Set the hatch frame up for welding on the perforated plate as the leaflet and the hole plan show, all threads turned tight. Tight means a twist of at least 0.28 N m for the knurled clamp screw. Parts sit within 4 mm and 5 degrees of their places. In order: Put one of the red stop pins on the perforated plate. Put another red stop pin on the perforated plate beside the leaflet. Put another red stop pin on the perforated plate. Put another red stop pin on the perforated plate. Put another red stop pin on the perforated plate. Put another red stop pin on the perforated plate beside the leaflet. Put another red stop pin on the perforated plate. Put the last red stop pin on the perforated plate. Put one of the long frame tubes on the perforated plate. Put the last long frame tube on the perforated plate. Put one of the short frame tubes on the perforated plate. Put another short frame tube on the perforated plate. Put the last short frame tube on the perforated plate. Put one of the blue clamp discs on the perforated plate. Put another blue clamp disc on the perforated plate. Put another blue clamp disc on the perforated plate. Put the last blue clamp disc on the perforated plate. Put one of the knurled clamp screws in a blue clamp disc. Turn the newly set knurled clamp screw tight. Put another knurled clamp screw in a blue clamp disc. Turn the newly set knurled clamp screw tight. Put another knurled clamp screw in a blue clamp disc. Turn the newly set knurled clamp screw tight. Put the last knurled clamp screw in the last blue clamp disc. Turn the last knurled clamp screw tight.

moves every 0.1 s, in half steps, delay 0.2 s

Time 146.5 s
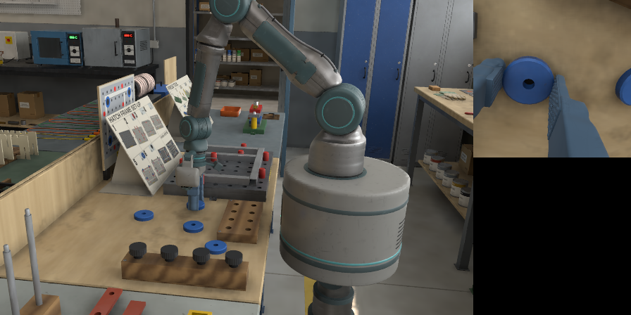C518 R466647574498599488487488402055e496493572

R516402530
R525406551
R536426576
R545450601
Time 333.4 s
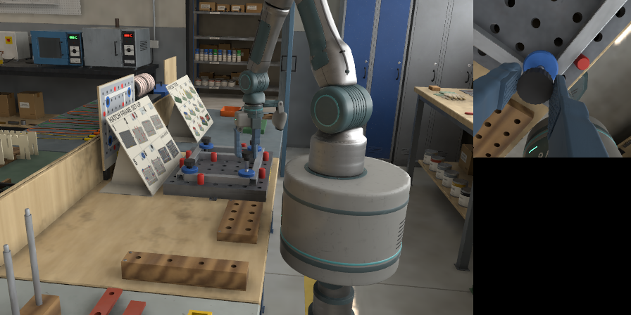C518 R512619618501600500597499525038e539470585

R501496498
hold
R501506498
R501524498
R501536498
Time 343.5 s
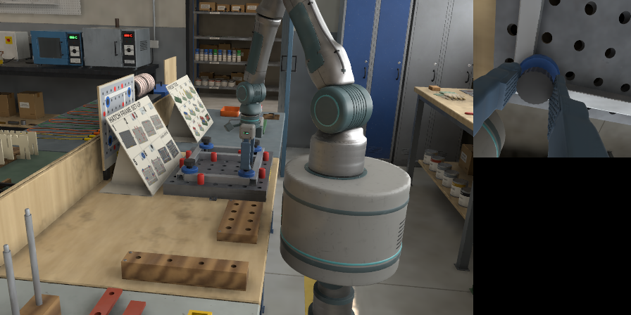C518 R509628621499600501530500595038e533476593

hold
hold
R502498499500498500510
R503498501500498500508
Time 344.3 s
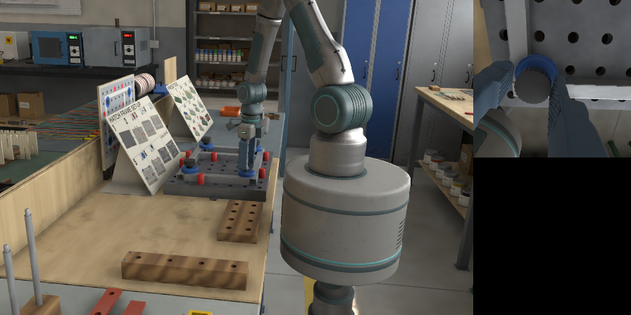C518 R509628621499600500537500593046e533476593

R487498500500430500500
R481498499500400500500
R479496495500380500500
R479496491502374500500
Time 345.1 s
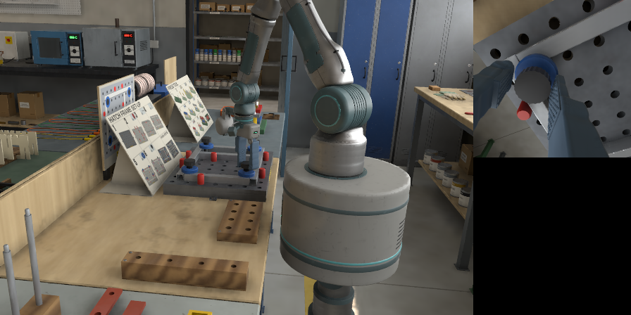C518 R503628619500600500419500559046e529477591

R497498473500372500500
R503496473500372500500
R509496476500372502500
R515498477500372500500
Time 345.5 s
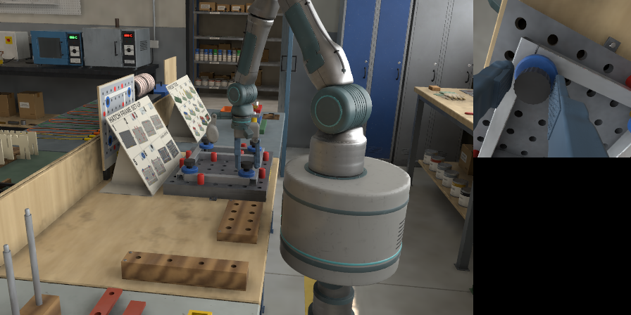C518 R502628615500600501403500474046e528476589

R518498483500372500500
R521498484498372499500
R524498489499372498500
R526498495500372500500
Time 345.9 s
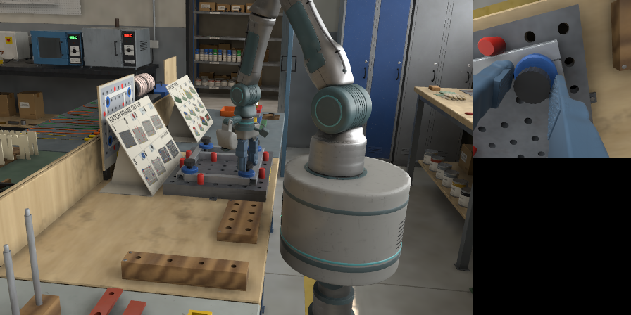C518 R505628611500600500459500409046e530475587

R527498501500372500500
R524498507500372500500
R522498510500372500500
R518498514500372500500
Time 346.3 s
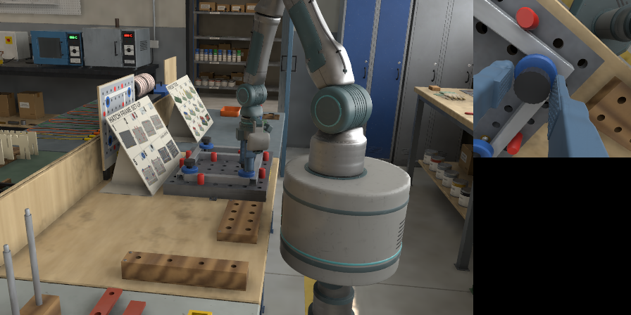C518 R510628611499600500545500411046e532474588

R516498518501372498500
R509498521502370499500
R503498521502384499500
R497498515500408500500
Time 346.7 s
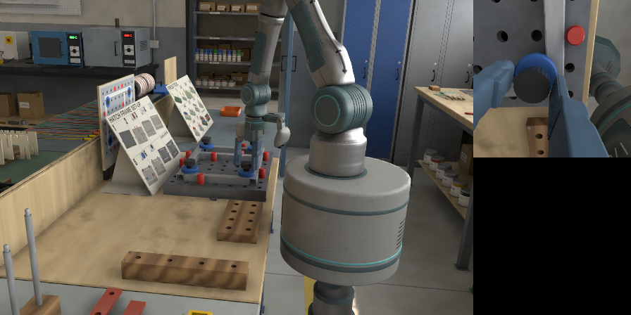C518 R513628615500600500598500479046e534474591

R496498508500442500481
R498498502500474500500
R500498498502492500500
hold
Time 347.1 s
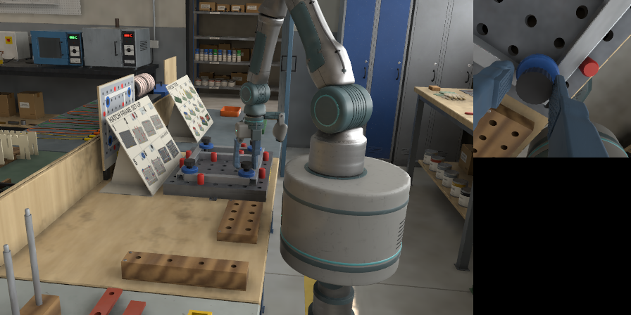C518 R512628617500600499597500525039e534475592

hold
hold
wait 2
R502498494500526500500
R503498488500554500500
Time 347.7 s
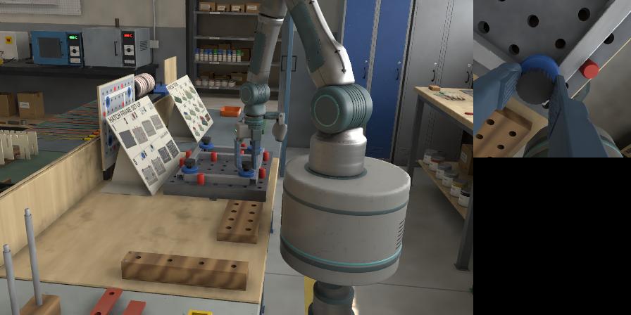C518 R512628618500600500597500526038e534475592

R501498484500588500500
R498498480500612500500
R494498478500626500500
R490498480500628500500
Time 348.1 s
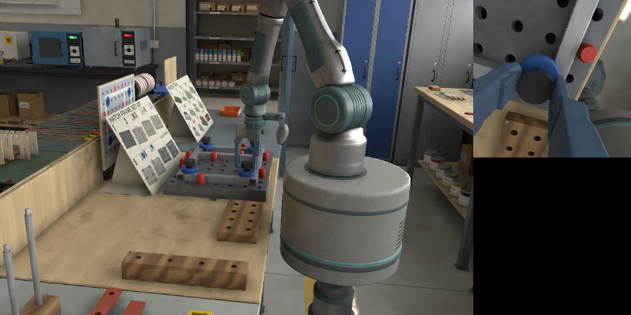C518 R512628615500600500596500472038e533474590

R486498483498628501500
R482498486499628501500
R481498492499628502500
R480498496499628502500
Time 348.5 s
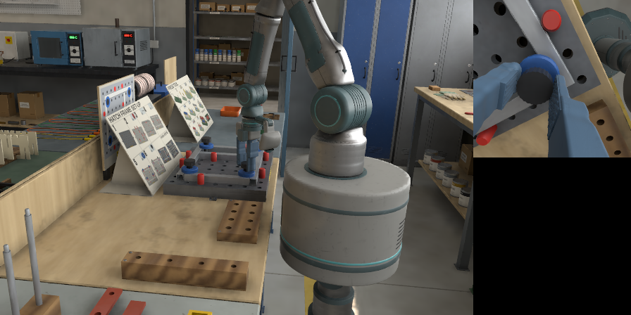C518 R510628612501600501549500413038e532474589

R480498500500630502500
R482498505500630502500
R484498509501628502500
R486498512501628502500
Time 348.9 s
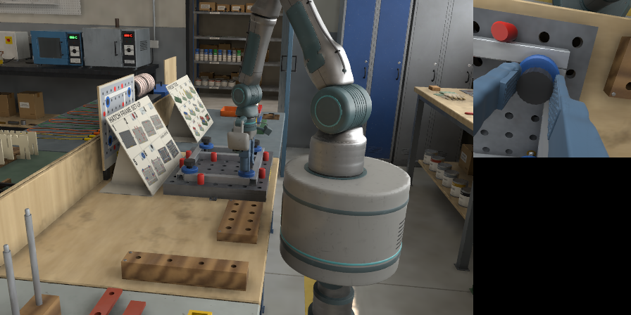C518 R505628612501600500452500412038e529475588

R490498516501628502500
R494498518502628501500
R498498519502628501500
R504498519502628500500
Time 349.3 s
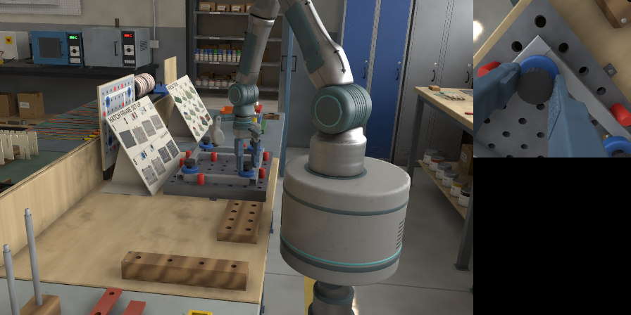C518 R503628615500600499404500471038e528476589

R509498518502628500500
R513498517502628499500
R516498514502628499500
R519498510502628499500
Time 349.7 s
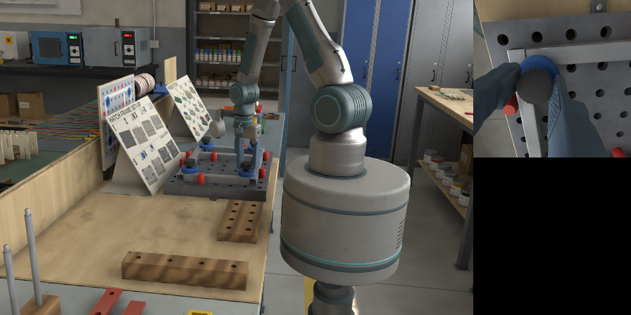C518 R504628619499600499424500565038e530477592

R522498507501628498500
R523498504501624498500
R520498500500602498500
R516498498500576498500
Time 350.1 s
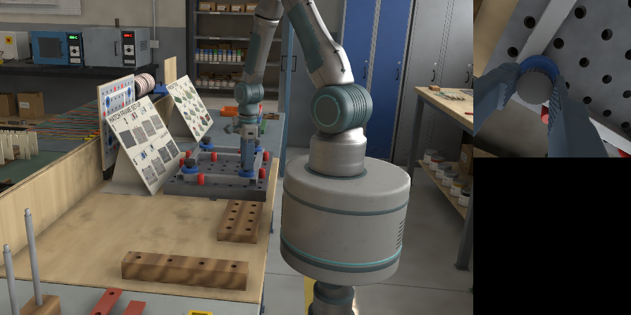C518 R507628621499600500502500600038e532476593

R510498498500542498500
hold
hold
hold
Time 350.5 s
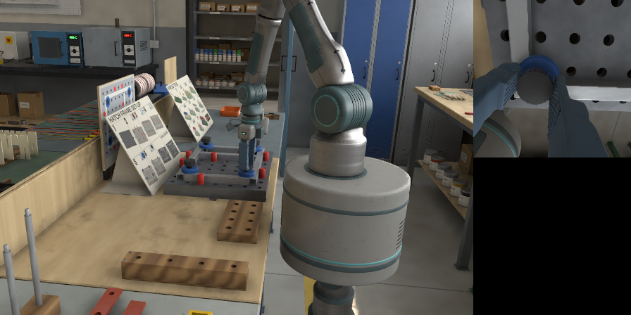C518 R509628621499600501537500593038e533476593

R502498499499498498510
R502498499499498498508
hold
hold
hold
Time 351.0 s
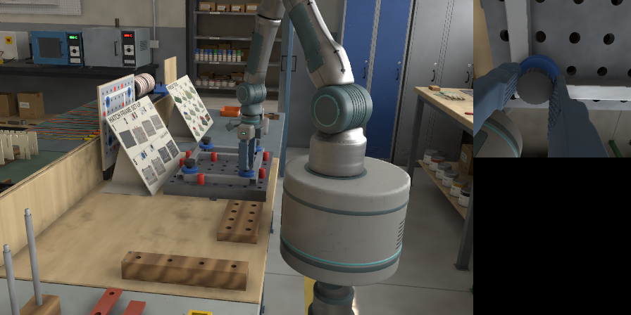C518 R509628621500600500537500593039e532476593

hold
R500496500500486500500
R494496502500464500500
R488498502500430500500
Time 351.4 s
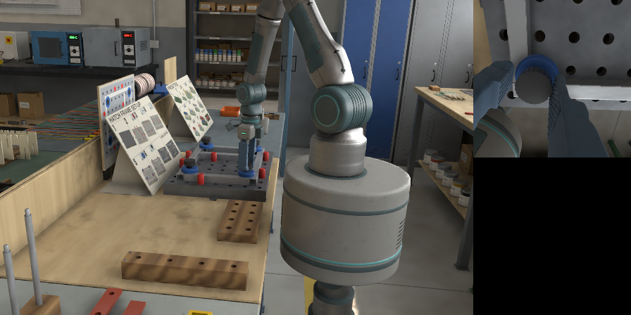C518 R509629621500600500537500593046e532476593

R481498499501400502500
R479498495500380502500
R479498491500372500500
R482498484500370500500
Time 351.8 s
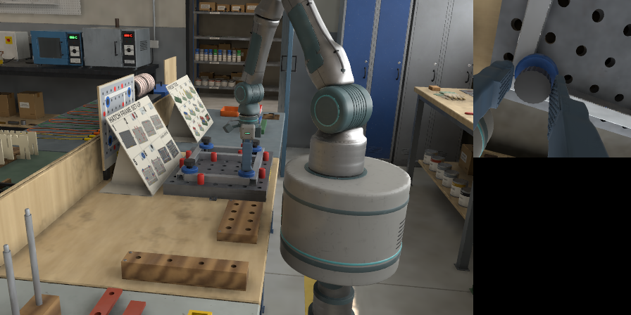C518 R506628622500600500484500599046e531477593

R484498480500372500500
R489496477500372503500
R494498475500372503500
R498498475500372500500
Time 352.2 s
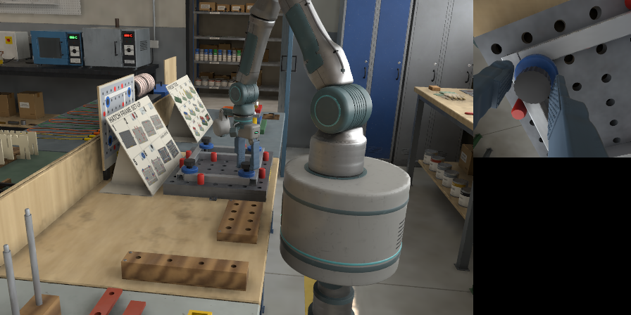C518 R503628619500600500413500549046e529477591

R504498475500372500500
R507496474500372500500
R515498477500372500500
R518498480500372500500
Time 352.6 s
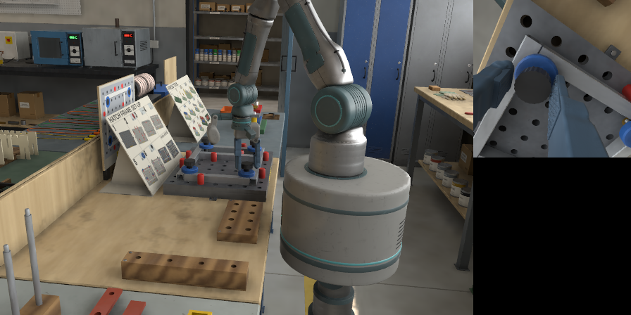C518 R502628614500600500407500463046e528476589

R522498484500372500500
R524498489500372500500
R526498495500372500500
R525498501500372498500
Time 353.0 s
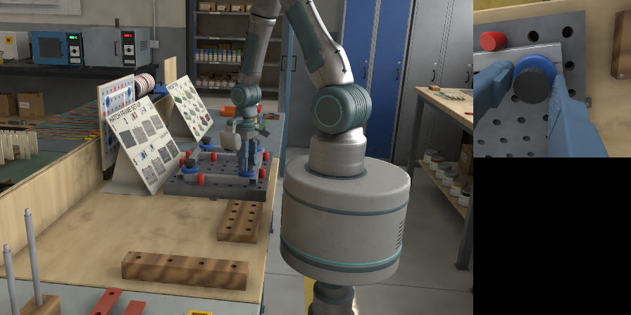C518 R506628611499600501470500405046e530474588

R524498507500372498500
R522498512500372500500
R520498515500372500500
R516498518500372500500
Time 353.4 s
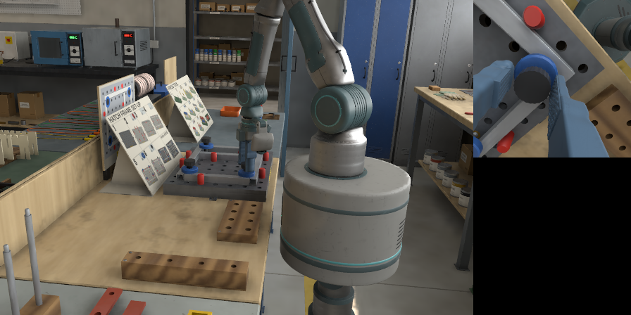C518 R510628611500600500546500411046e531474589

R510498520502372499500
R505498520502386499500
R497496515502408500500
R494498508500440500481
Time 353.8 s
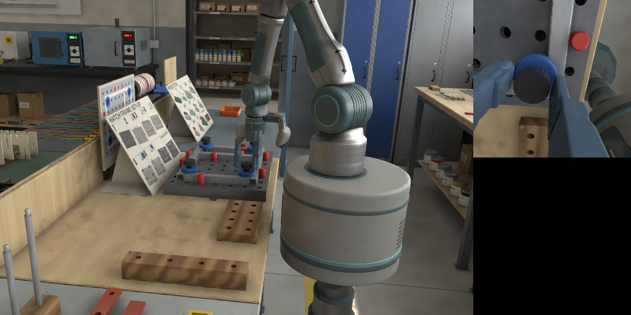C518 R513628616500600500599500489046e534475591

R498498502500472500500
R500498498
hold
hold
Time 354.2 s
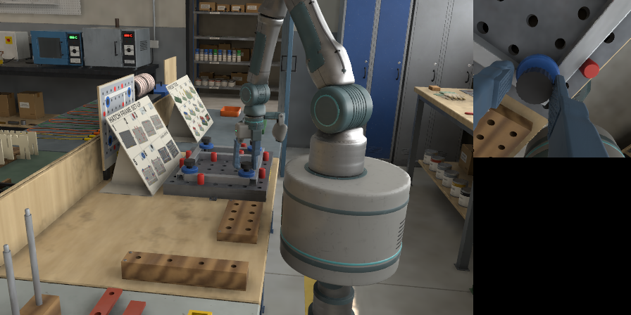C518 R512628618500600500597500525039e533475592

hold
hold
hold
R504498493502524501500
R503498488502554501500
